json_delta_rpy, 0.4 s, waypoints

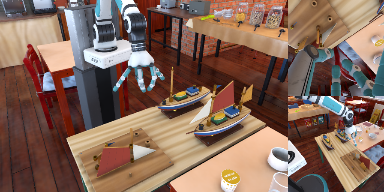R 614 -222 297, 28 -12 -95, 91 -28 31, 23, tips 0 -20 147, 113 -36 129, 11 16 147, -12 16 147, -113 -36 129. Base. Camera 1147 -763 713, -60 61 -51, 72 70 -2

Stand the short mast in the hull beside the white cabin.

{"arm": {"position": {"x": 3.0, "y": -83.1, "z": -92.1}, "rotation": {"roll": 0.8, "pitch": -1.5, "yaw": -9.1}, "thumb": {"thumb_x": 0.0, "thumb_y": -0.6, "thumb_z": 0.1}, "index": {"index_x": 0.3, "index_y": 0.0, "index_z": -0.2}, "middle": {"middle_x": 0.3, "middle_y": 0.2, "middle_z": 0.2}, "ring": {"ring_x": 0.4, "ring_y": -0.1, "ring_z": 0.0}, "little": {"little_x": 0.7, "little_y": -0.5, "little_z": -0.4}}}
